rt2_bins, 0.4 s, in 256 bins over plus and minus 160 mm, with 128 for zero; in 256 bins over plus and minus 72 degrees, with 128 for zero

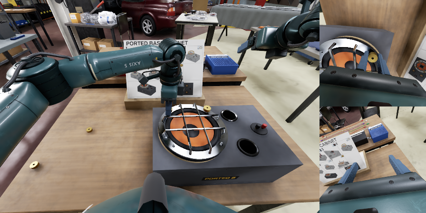R 555 -347 377, 82 -12 -56, -16 -99 -2, 90. L 463 -49 198, -1 -1 -100, 99 -14 -1, 25. Base. Head -2 43. Camera 112 -3 536, 74 -3 -68, -4 -100 0

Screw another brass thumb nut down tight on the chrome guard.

0 128 128 128 128 128 128 46 128 128 127 128 128 101 208 128 128 128 128 128
